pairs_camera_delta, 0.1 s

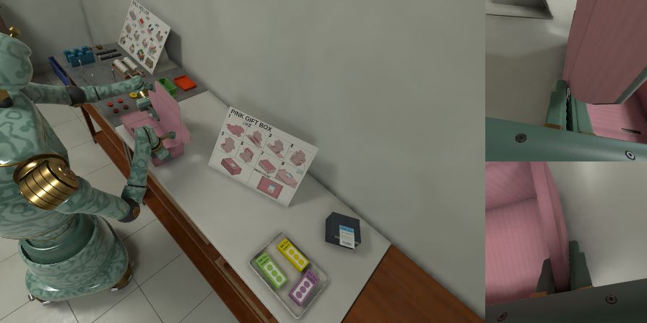R -345 -20 1193, 17 38 91, 65 65 -39, 9. L -420 -219 1290, 55 83 -10, -75 44 -50, 3. Base. Camera 981, 17 -62 -76

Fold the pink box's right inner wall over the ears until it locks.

R: position x=-3 y=+11 z=+12 rotation rx=-0.2 ry=-0.4 rz=-0.4 grip=-1 | L: position x=+1 y=+0 z=+1 rotation rx=+0.3 ry=-0.1 rz=+0.1 grip=+2 | base forward=+0 left=+0 turn_left=+0.0
